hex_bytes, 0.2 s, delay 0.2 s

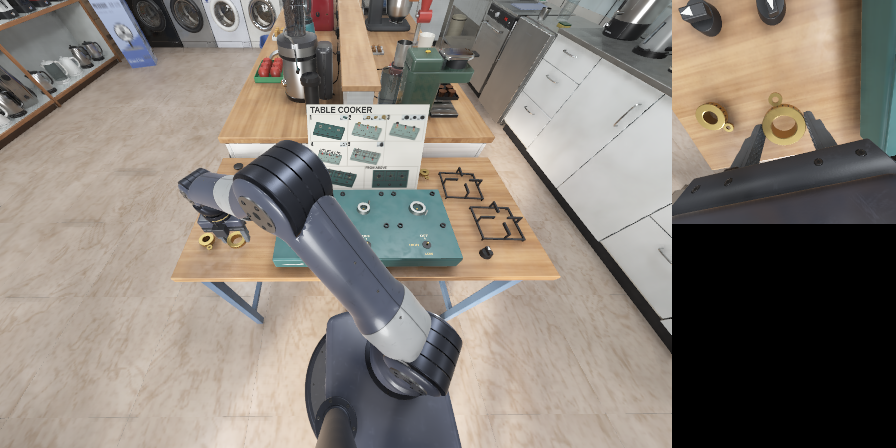R -308 594 362, -1 100 0, 100 1 6, 57. Base. Head 0 55. Camera 655, 0 82 57, 100 0 0

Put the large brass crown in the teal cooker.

83793A73D8067FD4E1915800800800800800
